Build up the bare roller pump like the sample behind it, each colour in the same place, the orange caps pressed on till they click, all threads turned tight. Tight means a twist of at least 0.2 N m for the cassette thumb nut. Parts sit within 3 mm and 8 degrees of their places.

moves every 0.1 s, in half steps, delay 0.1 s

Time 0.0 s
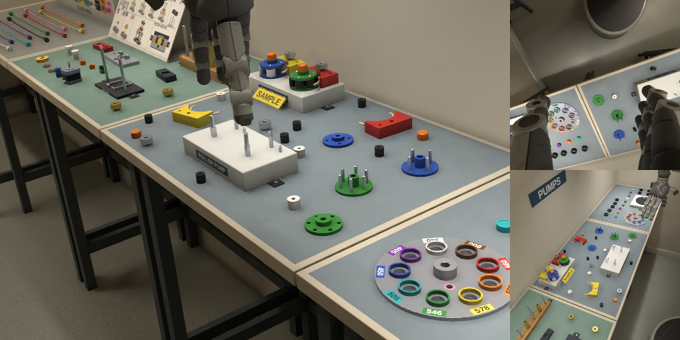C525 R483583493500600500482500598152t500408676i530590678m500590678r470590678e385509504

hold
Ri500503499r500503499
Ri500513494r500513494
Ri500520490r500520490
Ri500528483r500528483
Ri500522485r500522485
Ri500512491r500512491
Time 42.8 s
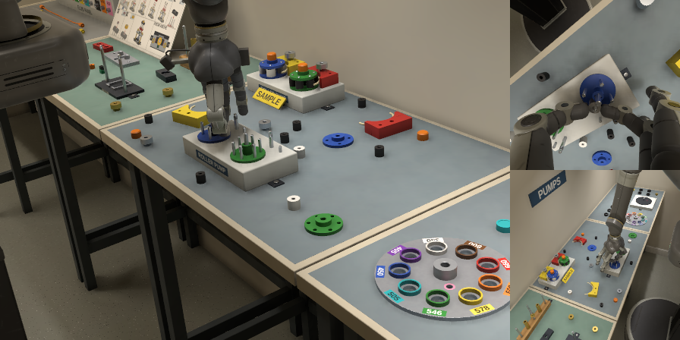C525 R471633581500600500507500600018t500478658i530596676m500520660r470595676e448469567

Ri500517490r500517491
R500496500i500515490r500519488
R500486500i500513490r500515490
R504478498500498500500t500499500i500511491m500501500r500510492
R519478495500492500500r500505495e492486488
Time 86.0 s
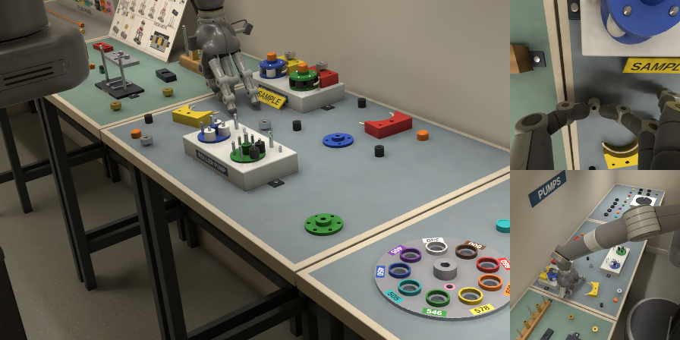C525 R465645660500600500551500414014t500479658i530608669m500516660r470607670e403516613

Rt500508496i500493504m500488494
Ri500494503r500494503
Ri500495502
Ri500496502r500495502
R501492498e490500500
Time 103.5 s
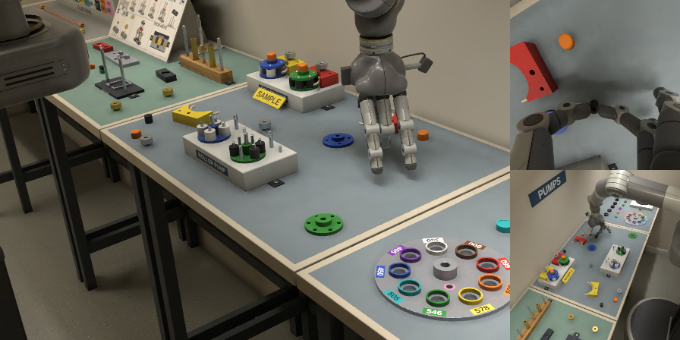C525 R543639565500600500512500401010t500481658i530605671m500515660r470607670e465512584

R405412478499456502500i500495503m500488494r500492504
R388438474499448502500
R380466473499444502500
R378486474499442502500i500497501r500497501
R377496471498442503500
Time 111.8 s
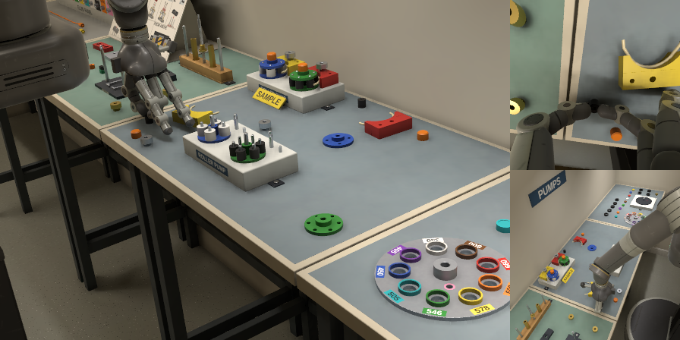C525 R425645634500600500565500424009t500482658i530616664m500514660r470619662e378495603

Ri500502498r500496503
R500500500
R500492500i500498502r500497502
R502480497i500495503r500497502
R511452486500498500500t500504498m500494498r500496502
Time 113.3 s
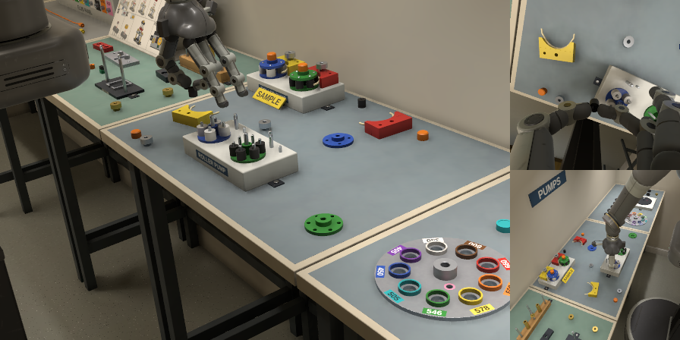C525 R459617594500600500581500442009t500482658i530599674m500514660r470599675e405465583

R580500403500484500500
R579500404498486499500t500508495i500499501r500499501
R577500408498486499500e573502469
R563508425500488500500e566508476
R546520442500490500500
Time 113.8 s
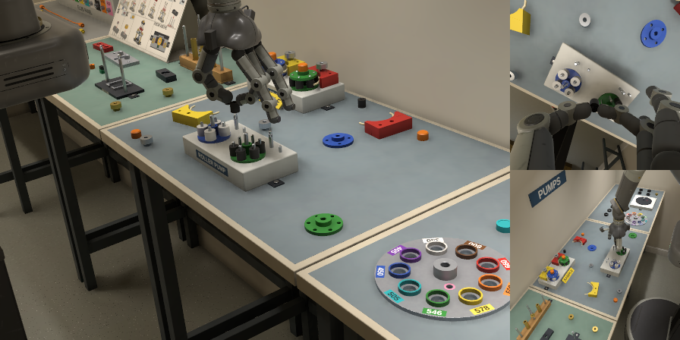C525 R481618568500600500589500454009t500482658i530596676m500514660r470595676e429463574

R527524466
R511520486
R502512497
R500506500
hold
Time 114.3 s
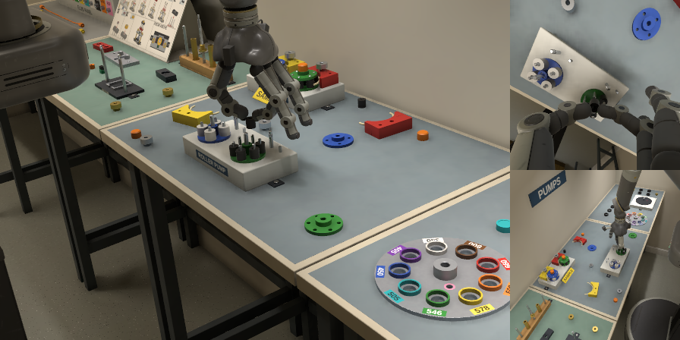C525 R486623562499600500590501457009t500482658i530595676m500514660r470595676e439467572

hold
R500500500
hold
R500502500
R499508502
R499516502
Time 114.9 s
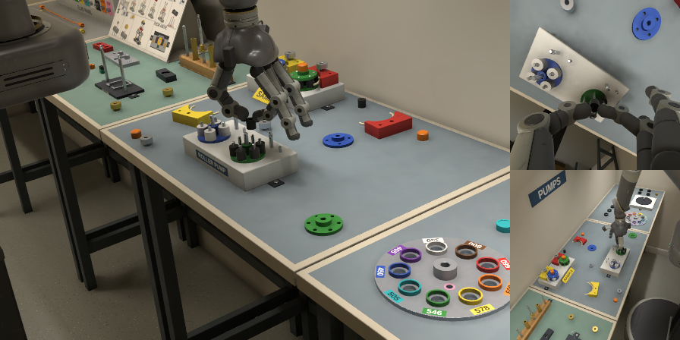C525 R486623562500600500590500457009t500482658i530595676m500514660r470595676e440467572

R500518500
R500516500
R498514499
R498514499
R500516500
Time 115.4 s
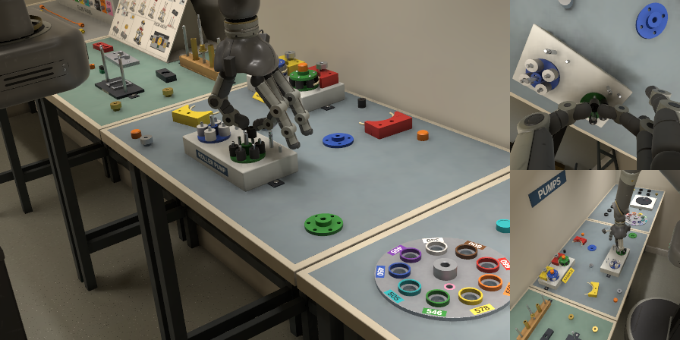C525 R486628562500600500590500457009t500482658i530595676m500514660r470595676e443470573

R498520499
R498516499
R500510500
hold
R500502500
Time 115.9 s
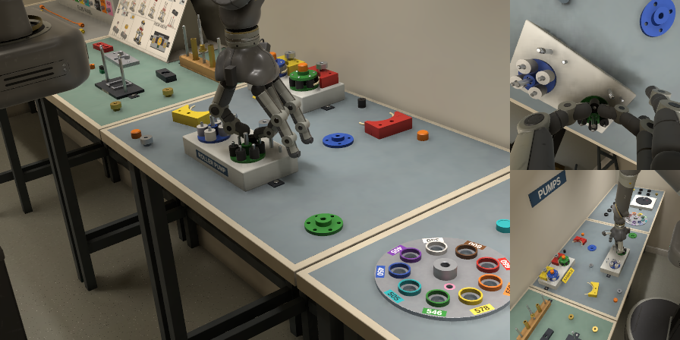C525 R486632562500600500590500457009t500482658i530595676m500514660r470595676e446472573

hold
hold
Rt500506496i500499500m500490495
Rt500502498m500496498
Rt500499500i500501500m500501500
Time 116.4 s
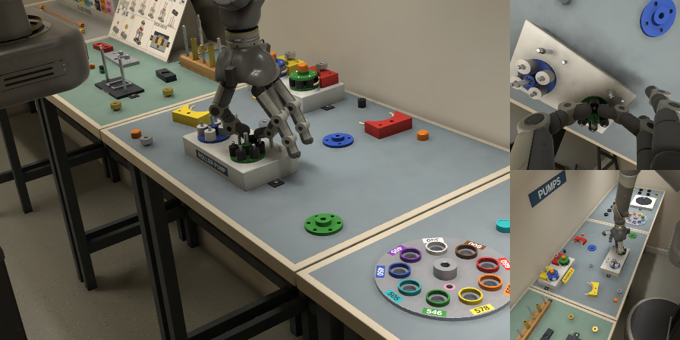C525 R486632562500600500590500457009t500482658i530595676m500514661r470595676e447473573

Rt500498500i500501500m500502500
Rt500496500m500504500
Rt500495500m500504500
Rm500503500
hold
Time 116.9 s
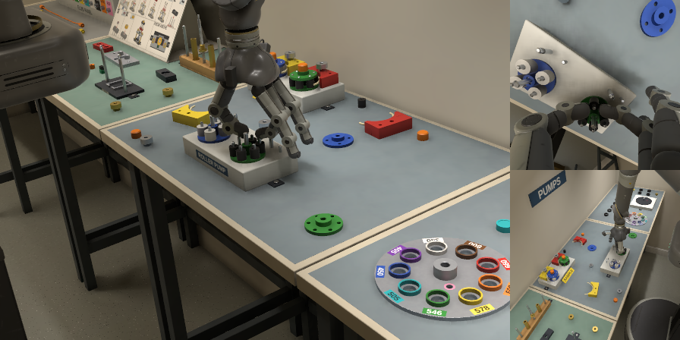C525 R486632562500600500590500457016t500478658i530596676m500518660r470595676e447473573

R498498499t500496501i500503498m500503500r500504498
R500488500i500516491m500503500r500516491
R502478501i500517490r500517491
R513478513501508498500t500501500i500516490r500516490
R524486527502518497500i500515489r500514489
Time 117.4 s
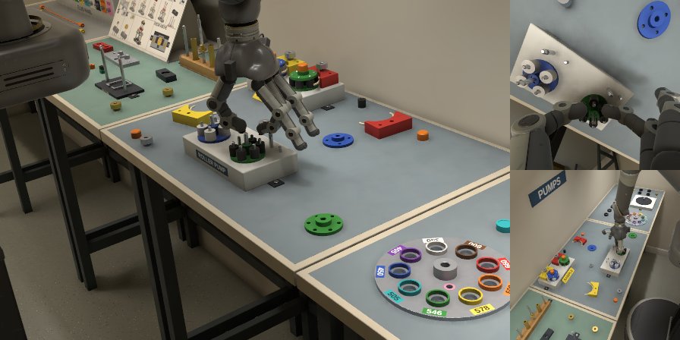C525 R486629562500600500590500456023t500475659i530610668m500521660r470610668e445471572

R546494552507532495500i500512491r500510492
R563498571511544493500i500509493m500499500r500509492
R575500583510552490500
R580500589509556489500r500503497
R579500594510558488500e474556564
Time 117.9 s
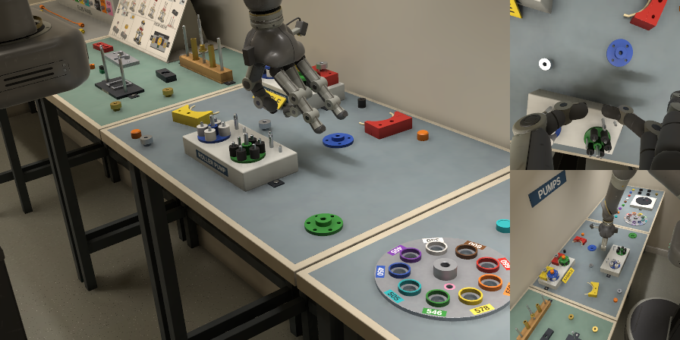C525 R502627580507600506567500425020t500477658i530625657m500521660r470623658e441476580

R580500595508558486500
R582500593507558485500r500501500
R582500593505558484500
R580500595504556483500
R580500592501556483500
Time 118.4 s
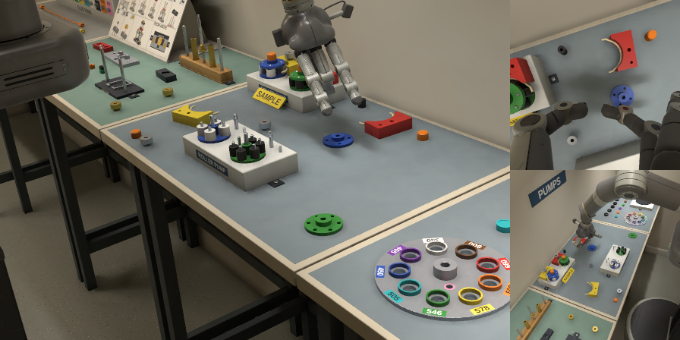C525 R524627606522597503517500401020t500477658i530625657m500520660r470625656e433496599

R577504587500554484500
R572508583500550484500
R557524566500540487500
R542544547500528490500
R524546524501516493500
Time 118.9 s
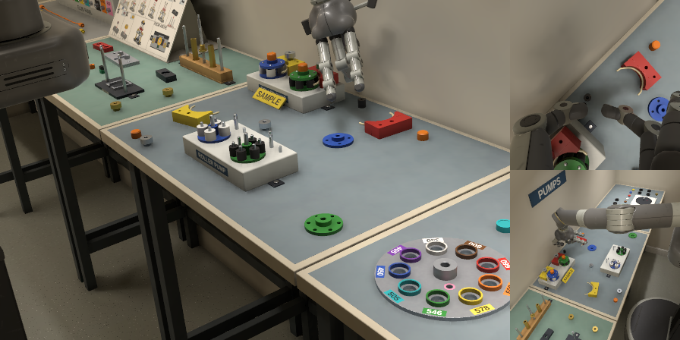C525 R542631628532594489472499404020t500477658i530625657m500520660r470625657e431528609

R511534509
R507516503501502498500
hold
hold
Rt500499499
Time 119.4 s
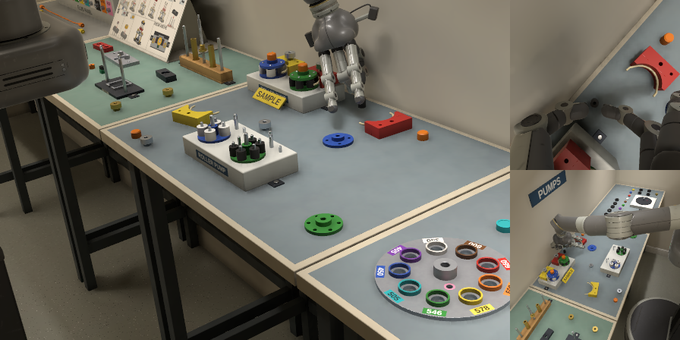C525 R544637630535593490468502405019t500478658i530625657m500520660r470625657e432536609

hold
R508512499
R510524500t500498500
R511534499496506505500
R511536499t500497501
R511530499
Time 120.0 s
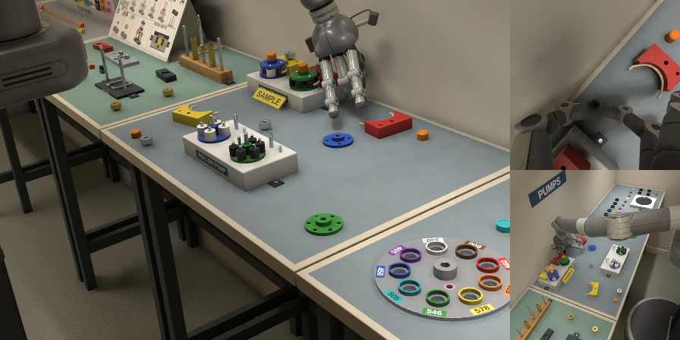C525 R544641630536593491469503405018t500479657i530625657m500520660r470625657e433538609

R510524500t500499501m500498500
R510516500t500504501m500495500
Rt500505500m500495500
Rm500495500
Rt500499500m500498500
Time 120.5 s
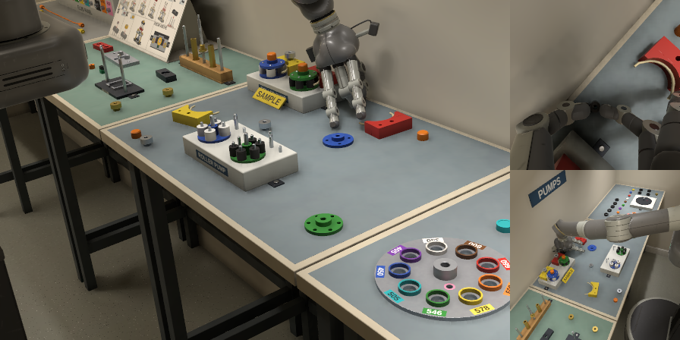C525 R544645630536593491469503405012t500481658i530625657m500517660r470625657e434541608

Rt500500499m500496497r500499501
Rt500501498i500497503m500494496r500497503
Rt500502499i500495504m500494497r500495504
Ri500495504r500495504
Rt500503498i500495504m500494497r500495504
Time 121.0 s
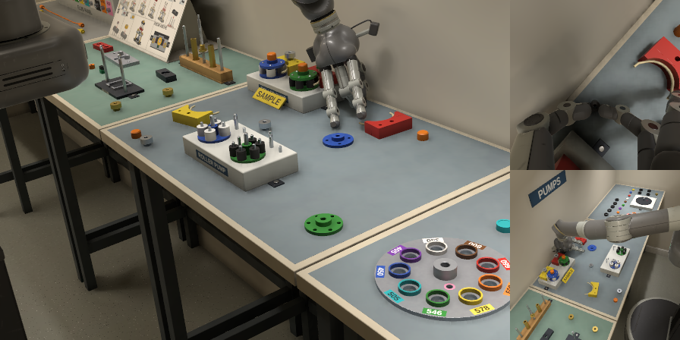C525 R544645630536593490469502405010t500482658i530622659m500516660r470622659e434541608

R510504498496506505500i500493505m500493497r500492506
Ri500492506
R510496498t500503498i500493505m500492496r500492506
R508486496t500504498i500493505r500492506
R500458487498508503500i500494504m500491496r500492506e495482503
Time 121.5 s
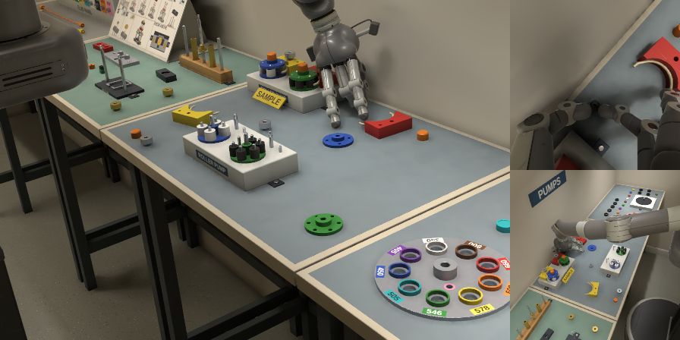C525 R544645630535593489468501405010t500482658i530612667m500515660r470618662e434541608

R486422476499512502500t500505497i500495503m500490495r500492505
R461406453500516503500t500506497i500496502m500489495r500492505
R437406432500520503500i500495502m500488494r500492505
R421428416499522502500t500507496i500494503r500492505
R413456410499524502500i500493504r500493504
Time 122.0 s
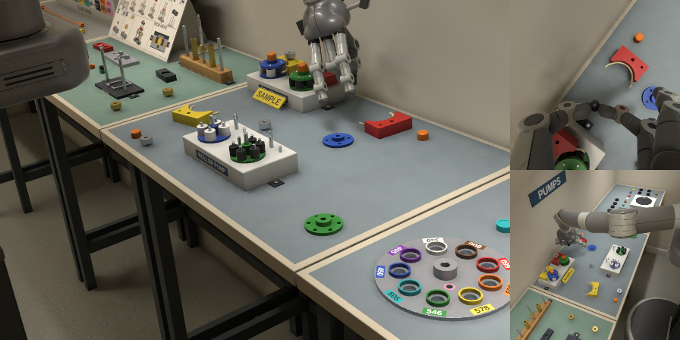C525 R536626621533593486459501409010t500482658i530604672m500515660r470606671e423526611

R410480405498526503500i500493503m500488493r500495503e424462506
R410494405498526503500e429480505
R410500405496524502500i500497501r500497501e435480502
R410500405496524502500e438474497
R410500405499524502500e443480495
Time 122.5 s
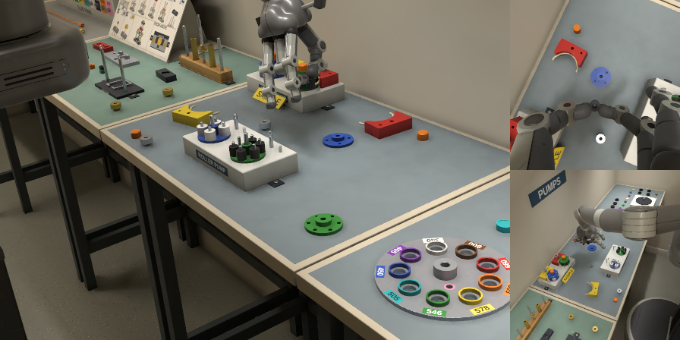C525 R513620596529593479439501420010t500482658i530595676m500515660r470598675e402515612

R410500405499526502500r500498501e447480493
R410502405498524503500e449482493
R411502406498524503500e455486492
R424502419499520502500
R440504437499516502500
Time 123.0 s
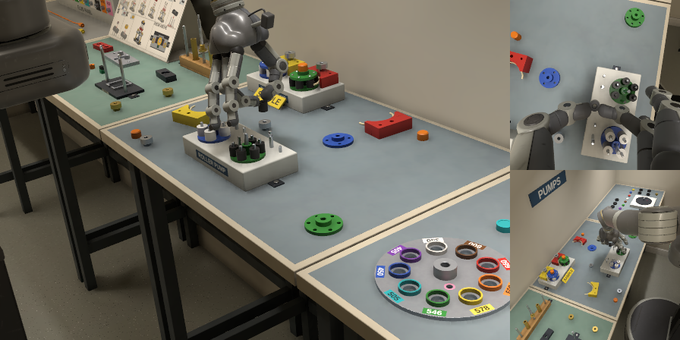C525 R489620571523593473423501436010t500482658i530595676m500515660r470595676e387509610

R461510459498510503500i500499501m500488494r500499500
R481516479498506503500t500506497m500489495
R493514492m500490495
R498508496t500503498m500494497
Ri500501499r500502499
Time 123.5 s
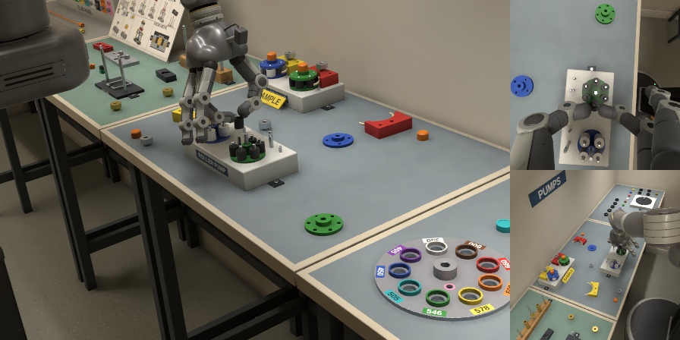C525 R479622562520593471418500443010t500482658i530594677m500515661r470594677e384509610

Ri500502499
Ri500503499r500503499
hold
hold
R499508502
R496516502
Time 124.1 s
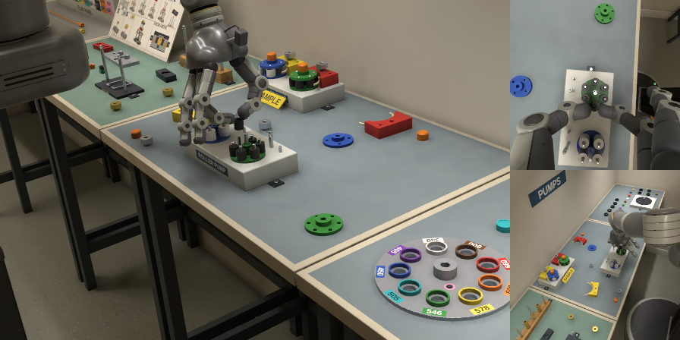C525 R479623562520593471418500443010t500482658i530597675m500515661r470597675e385509610

R496520502
R499518502
R500514500
R500514500
R500516500
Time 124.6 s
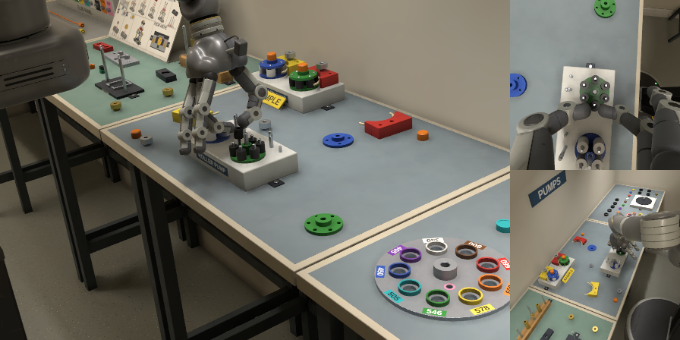C525 R479628562520593470418500443010t500482658i530597675m500515661r470597675e385512611

R500518500
R500516500
R500512500
R500508500
hold
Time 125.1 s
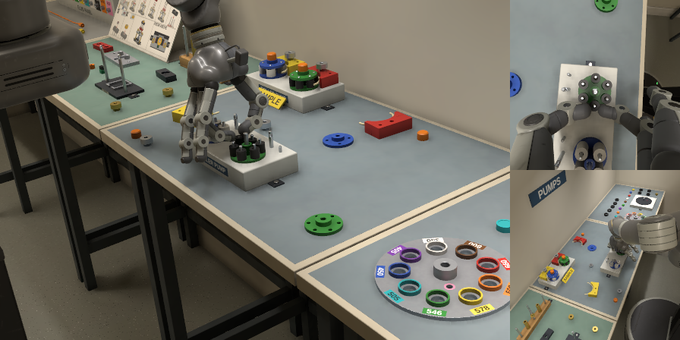C525 R479632562520593470418500443010t500482658i530597675m500515661r470597675e386515612

hold
Ri500500499m500495497
Rt500501499m500498499
Rt500499500i500501500m500501500
Rt500498500i500501500m500502500
Rt500497500m500504500
Ri500507496m500504500r500508496
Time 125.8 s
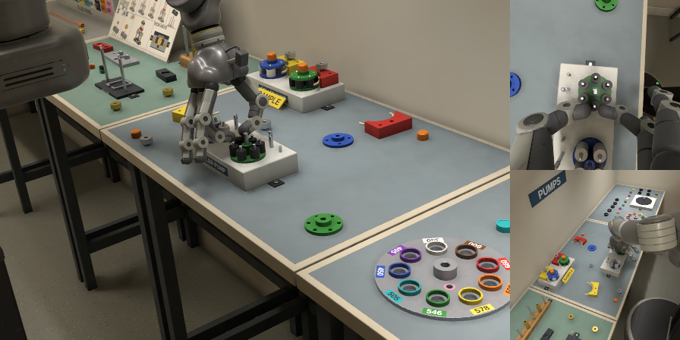C525 R479632562520593471418500443011t500481658i530598675m500515661r470597675e386515612

Ri500516490r500517490
Ri500516490r500516490
Ri500516489r500516489
R500490500t500491500i500512491m500509499r500513490
R500478500t500484501i500509493m500517502
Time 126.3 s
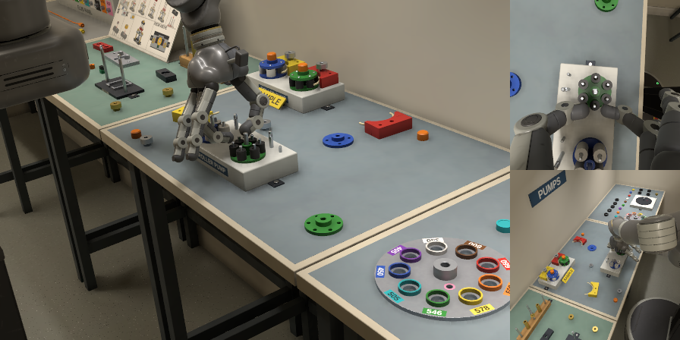C525 R479632562520593471418500443017t500479658i530614665m500519661r470614665e386515612

R503470500t500482509i500506495m500524515r500505495
R504468501t500472518m500524517
R512478504502500501500t500473516m500526513
R519492508505500504500t500479509r500502499
R530498511507502503500
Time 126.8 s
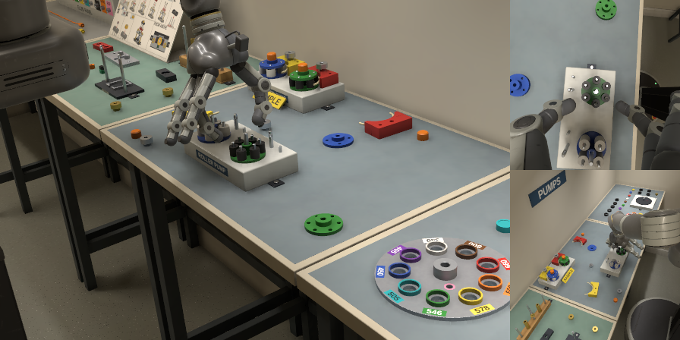C525 R480625563520594471418500443077t500450673i530624657m500551677r470624657e386510611

R538500513509502505500
R546500516509502507500t500498499r500499501
R552500518511502509500
R558500521514502508500
R562498522517502508500
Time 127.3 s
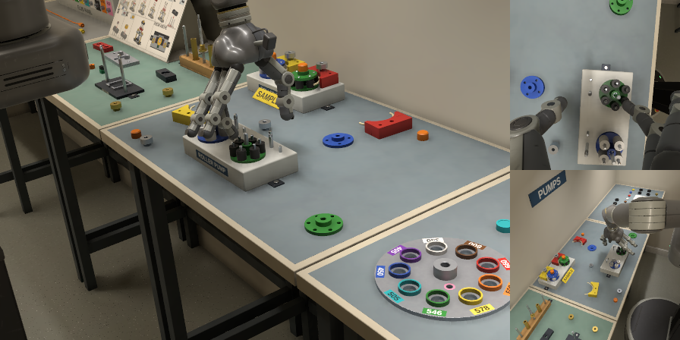C525 R491625567513597479417499444098t500438676i530624657m500560678r470625657e402507610

R565498521517502508500
R563500520515502510500
R561500523514502508500
R561500523515502507500
R561500523517502508500
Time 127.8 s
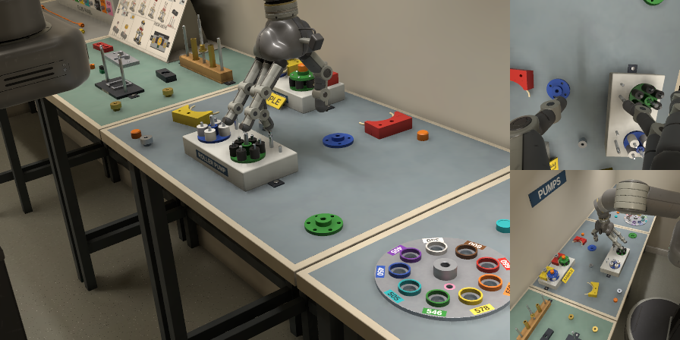C525 R508625574504600492416499446100t500437676i530624657m500561678r470625657e425504606

R562498522517502508500
R562500522515502507500
R562500522515502507500
R561500523515502510500e566520468
R562500522517502508500
